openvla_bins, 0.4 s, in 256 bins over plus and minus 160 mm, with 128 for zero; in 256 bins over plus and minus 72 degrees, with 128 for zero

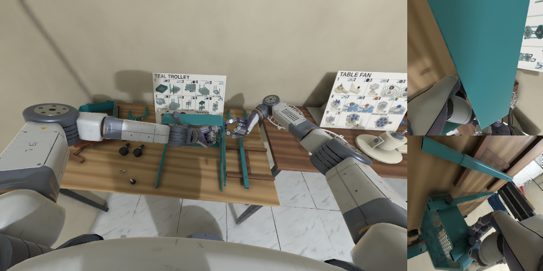R 111 -40 637, -100 -4 4, -4 100 -4, 20, tips 14 28 124, 24 64 125, 6 62 124, -10 43 56, -22 42 51. L 69 -27 634, 92 -32 24, 7 -46 -88, 0, tips 18 -39 124, 20 -51 126, 6 -45 62, -10 -43 56, -22 -42 51. Base. Head 5 49. Camera 617, 0 -65 -76

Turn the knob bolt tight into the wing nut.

128 128 128 131 128 128 63 128 128 128 128 128 128 129 129 128 128 128 128 128 128 128 128 128 128 128 128 128 0 129 129 128 127 124 130 128 128 128 128 128 128 128 128 128 128 128 128 128 128
